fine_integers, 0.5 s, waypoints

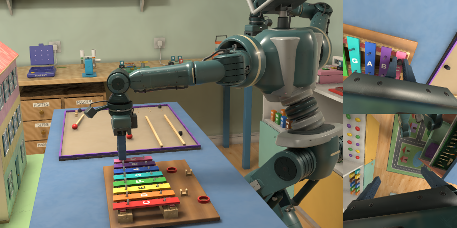R 339 -241 228, 0 0 -100, 0 100 0, 110. L 40 719 60, 1 0 -100, 86 -50 0, 16. Base. Camera -964 1407 505, 73 -63 -26, -66 -75 -2
33942,-24138,22837,-3,31415,2,11000,4001,71885,6035,-27236,-15633,-107,1625,0,0,0

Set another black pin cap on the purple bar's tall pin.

33949,-24128,22843,-3,31417,-2,11000,4150,71845,7747,-27234,-15635,-104,2290,17,-11,0
